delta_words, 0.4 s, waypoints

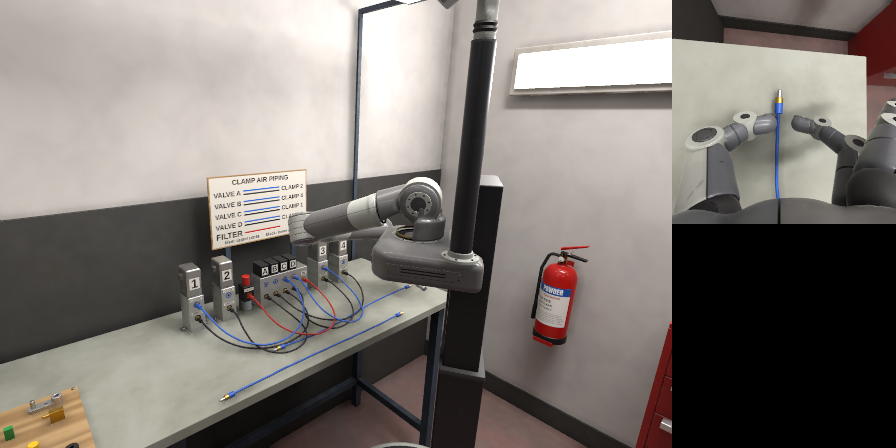R 314 667 1551, 46 86 23, 61 -12 -78, 18, tips 0 -21 158, 30 125 157, 0 19 160, -30 125 157. Base. Camera 720, 1 27 96, 100 -2 0

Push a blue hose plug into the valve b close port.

R left 1 down 21 near 1 open 1t500500500i500500500m500501499r500500500
